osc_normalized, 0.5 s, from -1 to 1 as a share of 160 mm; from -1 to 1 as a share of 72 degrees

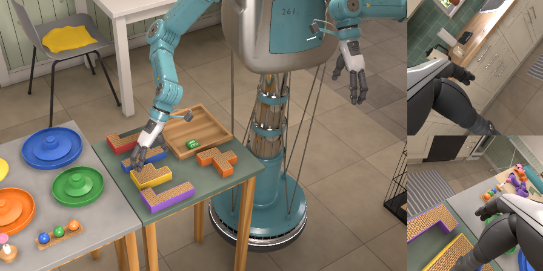R 297 -557 128, 1 4 -100, 46 -89 -3, 96, tips 15 -12 123, 21 106 124, 4 106 125. L 472 -28 412, 0 0 -100, -100 0 0, 96, tips 15 12 123, 21 -106 124, 4 -106 125. Base. Camera 1440 -773 1237, -71 24 -66, 31 95 1

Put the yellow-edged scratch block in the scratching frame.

[-0.229, -0.104, -0.170, -0.013, 0.009, -0.155, -1.00, 0.000, 0.000, 0.000, 0.000, 0.000, 0.000, 0.000, 0.000, 0.000, 0.000, 0.000, 0.000, 0.000, 0.000, 0.000, -1.00, 0.000, 0.000, 0.000, 0.000, 0.000, 0.000, 0.000, 0.000, 0.000, 0.000, 0.000, 0.000]
